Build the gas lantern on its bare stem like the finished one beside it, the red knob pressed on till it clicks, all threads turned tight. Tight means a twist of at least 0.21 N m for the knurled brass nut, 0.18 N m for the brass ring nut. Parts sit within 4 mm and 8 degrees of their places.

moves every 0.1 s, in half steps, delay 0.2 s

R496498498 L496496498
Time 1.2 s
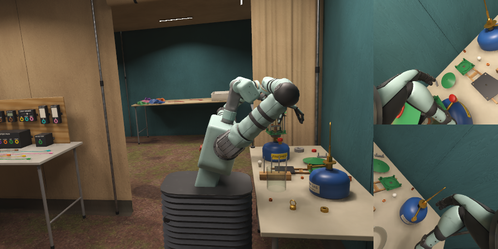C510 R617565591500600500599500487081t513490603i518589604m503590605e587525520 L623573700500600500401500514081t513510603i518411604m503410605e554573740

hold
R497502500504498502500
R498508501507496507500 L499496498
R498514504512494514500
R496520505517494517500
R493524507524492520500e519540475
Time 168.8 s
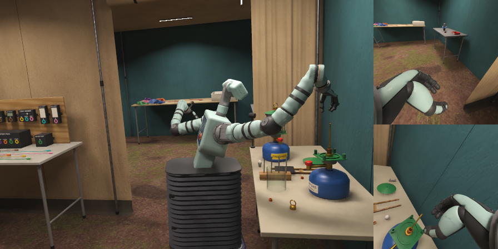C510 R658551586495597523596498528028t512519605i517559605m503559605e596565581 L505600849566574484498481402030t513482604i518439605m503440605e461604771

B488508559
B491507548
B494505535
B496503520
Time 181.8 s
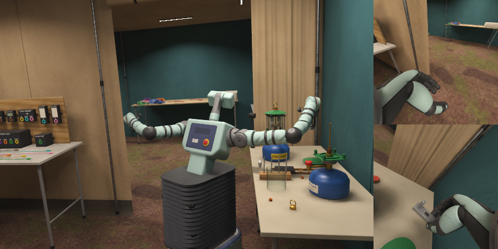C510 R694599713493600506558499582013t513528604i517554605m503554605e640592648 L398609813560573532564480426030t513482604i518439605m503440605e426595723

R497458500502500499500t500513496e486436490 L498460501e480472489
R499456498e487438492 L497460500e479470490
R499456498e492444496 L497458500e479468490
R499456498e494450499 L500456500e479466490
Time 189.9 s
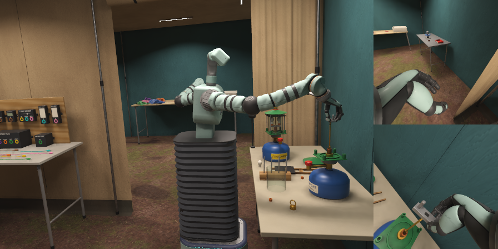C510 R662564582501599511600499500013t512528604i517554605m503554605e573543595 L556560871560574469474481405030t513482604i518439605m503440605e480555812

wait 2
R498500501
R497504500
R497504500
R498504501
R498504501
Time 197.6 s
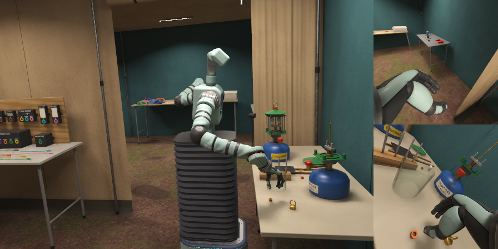C510 R589641573500600508598499522029t513519605i517560606m503560605e505577593 L555560871560574469474481405030t513482604i518439605m503440605e480555812

R500510500
hold
R500498500
hold
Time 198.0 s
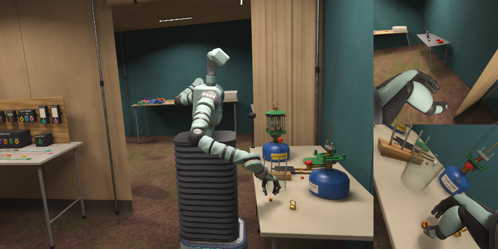C510 R587646573499600507598499522029t513519605i517560606m503560605e505579595 L556560871560574469474481405030t513482604i518439605m503440605e480555812

hold
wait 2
R503498500
hold
R503498500
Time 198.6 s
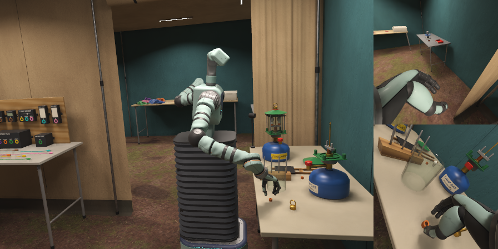C510 R587646573499600507598500522029t513519605i517560606m503560605e505579595 L556560871560574469474481405030t513482604i518439605m503440605e480555812

hold
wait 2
R501506502t500502499i500497499
R501514502t500507499i500495499m501499500
R500522500t500502500i500498500m501500500
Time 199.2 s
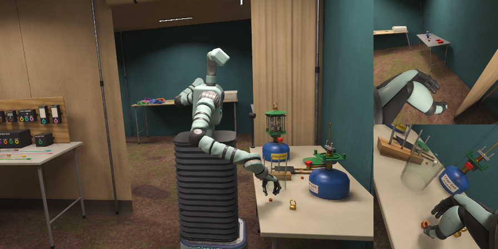C510 R587647573499600507598500522028t513519605i517559606m503560605e505579595 L555560871560574469474481405030t513482604i518439605m503440605e480555812

R501524502t500504500i500497500m500499500
R501518502t500498500i500502500m500498500
R500510500500502500500t500498500
R500504500
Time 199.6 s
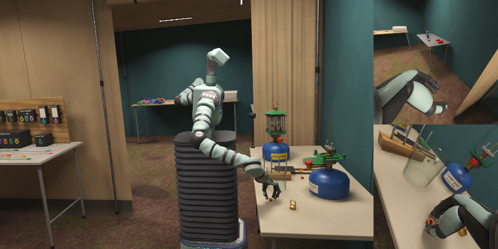C510 R587652573499600507598500522022t513523604i517556605m503559605e507582596 L556560871560574469474481405030t513482604i518439605m503440605e480555812

R501500502
hold
hold
R500498500
hold
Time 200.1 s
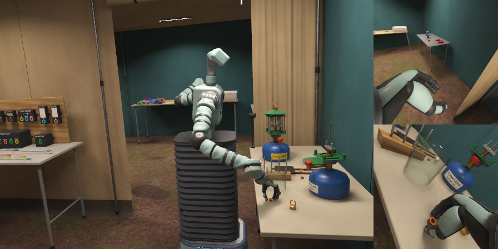C510 R587653573499600507598500521025t513521604i517558605m504558605e507583597 L556560871560574469474481405030t513482604i518439605m503440605e480555812

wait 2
Rt500504500i500496500m500496500
hold
Rt500504500i500496500m500496500
Rt500504500i500496500m500496500
Ri500496500m500496500
Rt500503500i500496500m500496500
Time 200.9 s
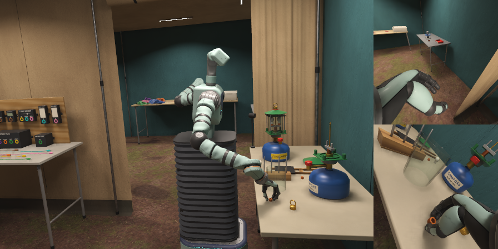C510 R587653573499600507598500521017t513525604i517554605m504554605e507583597 L556560871560574469474481405030t513482604i518439605m503440605e480555812

Rt500504500i500496500m500496500
Rt500499500i500495500m500499500
Rt500502500i500499500
Rt500507498i500497499m500498499
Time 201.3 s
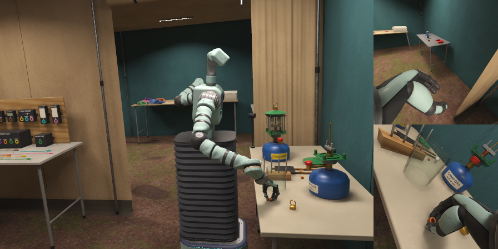C510 R587653573499600507598500521011t513527605i517550605m504550605e507583597 L556560871560574469474481405030t513482604i518439605m503440605e480555812

Rt501512497i500496498m500497499
Rt501508497i500497498m500498499
R504488499t501508498i500495499m500496499
R508470497i500495499
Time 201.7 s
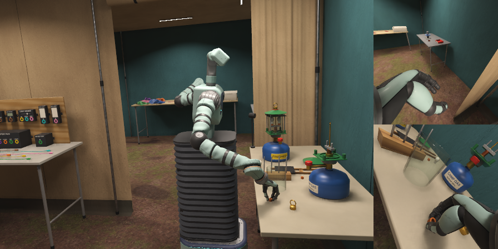C510 R587653573499600507598500521009t513528604i518549605m503550605e507583597 L556560871560574469474481405030t513482604i518439605m503440605e480555812

R519452489
R538438478m500496498
R556432468
R570432461
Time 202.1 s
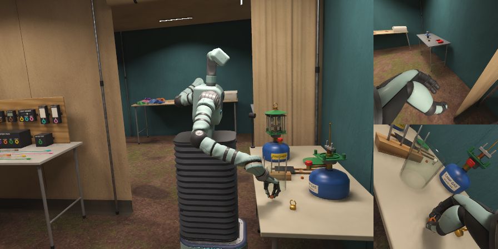C510 R590646572499600507598500521008t513529604i518548605m503550606e509578593 L555560871560574469474481405030t513482604i518439605m503440605e480555812

R579432462500502500500
R582430470t500508497i499496498m501496498
R581426480500502500500t500509497i499495498m501495498
R579422491t500511497
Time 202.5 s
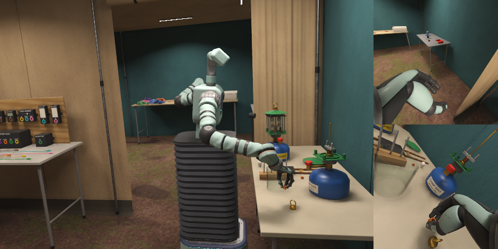C510 R605631564499600507598500520008t513529604i518548605m503550605e525573588 L556560871560574469474481405030t513482604i518439605m503440605e480555812

R578422504t500509497
R575420513497502500500t500507498i500497499m500496498
R575420521
R577424527500502500500
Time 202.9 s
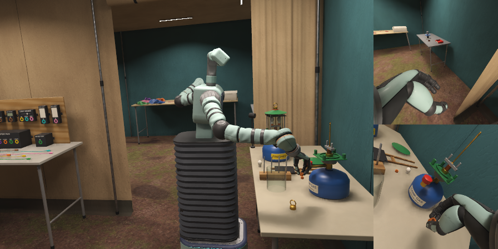C510 R623614562499600507598500519007t513529604i518548605m504550605e540566587 L556560871560574469474481405030t513482604i518439605m503440605e480555812

R579428533
R580430537499502498500
R579434540499502498500
R579440543500502500500
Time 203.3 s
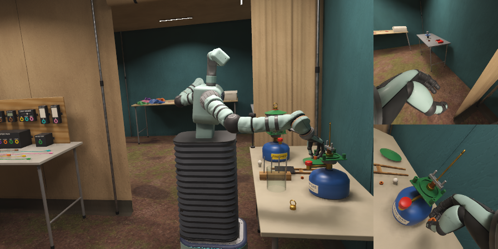C510 R640598569498600507598500518007t513529604i518548605m503550605e555560589 L556560871560574469474481405030t513482604i518439605m503440605e480555812

R573452542
R560466537
R543482526499502498500
R525498514
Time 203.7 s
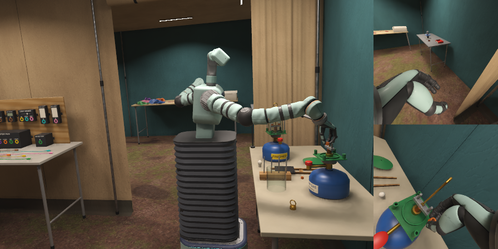C510 R657587578498600507599500517007t513529604i518548605m503550605e570555595 L556560871560574469474481405030t513482604i518439605m503440605e480555812

R509504506
R501504502
hold
hold
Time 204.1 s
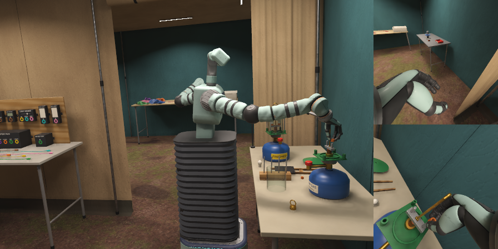C510 R662587580499600507599500516007t513529604i518548605m503550605e574554597 L556560871560574469474481405030t513482604i518439605m503440605e480555812

hold
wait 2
R496496501
Rt499507498
R497496500
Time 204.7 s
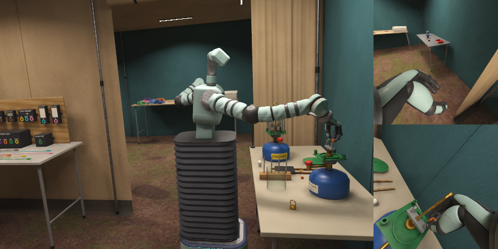C510 R662587580499600507599500516007t513529604i518548605m503550605e573555597 L556560871560574469474481405030t513482604i518439605m503440605e480555812

hold
hold
hold
R497498502502500496500
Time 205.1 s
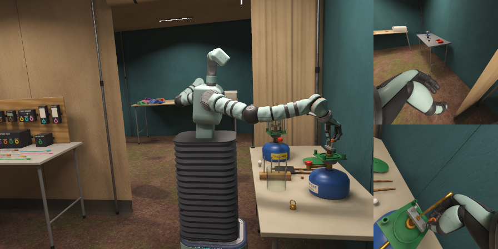C510 R662587580499600507599500516008t513529604i518548605m503550605e573555597 L556560871560574469474481405030t513482604i518439605m503440605e480555812

R495502503503500493500
R497504502
R497506500
R498508501
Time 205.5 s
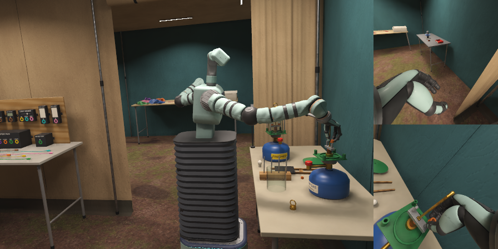C510 R662588581502600508599497516008t513529604i518548605m503550605e571556596 L556560871560574469474481405030t513482604i518439605m503440605e480555812

R500508500
R500508500
R498506501
R498506501
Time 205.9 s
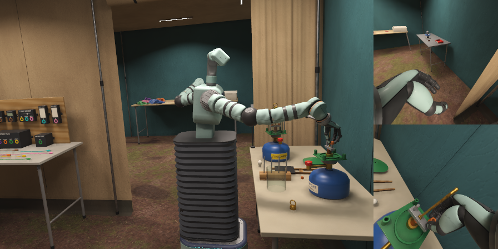C510 R662590581502600508599497516008t513529604i518548605m503550605e571557596 L556560871560574469474481405030t513482604i518439605m503440605e480555812

R498508501
R498508501
R498506501
R500506500
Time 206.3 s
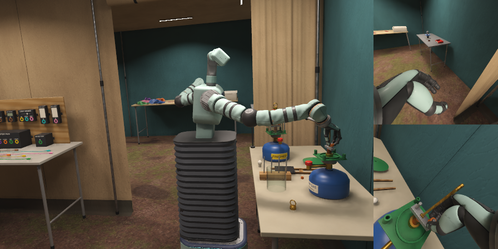C510 R662593581502600508599497516008t513529604i518548605m503550605e571559597 L556560871560574469474481405030t513482604i518439605m503440605e480555812

R500506500
R498502501
hold
hold
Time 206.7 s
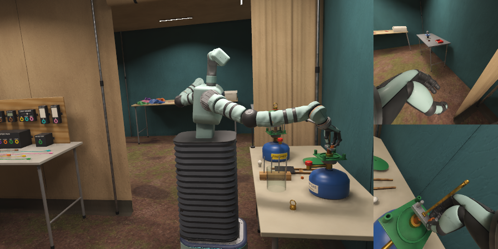C510 R662595581502600508599497516008t513529604i518548605m503550605e571559597 L556560871560574469474481405030t513482604i518439605m503440605e480555812

hold
R499498498t500505498i499498499m500496499
Rt500502500i500499500m500499500
R499496498t500499500i500501500m500501500
